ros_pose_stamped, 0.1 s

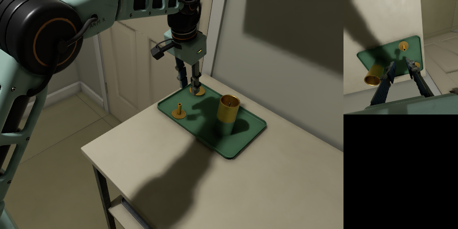R 652 76 141, 24 0 -97, 0 100 0, 35. Base. Camera 141 -326 629, 54 49 -69, 71 -70 5
pose: {position: {x: 0.6525, y: 0.0764, z: 0.1409}, orientation: {x: 0.000, y: 0.993, z: -0.002, w: 0.119}}
gripper: {position: 0.0350}
base: {forward: 0.0000, left: 0.0000, turn_left: 0.000}

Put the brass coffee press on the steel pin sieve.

pose: {position: {x: 0.6457, y: 0.0951, z: 0.1019}, orientation: {x: 0.000, y: 0.995, z: 0.000, w: 0.100}}
base: {forward: -0.0001, left: 0.0000, turn_left: 0.000}
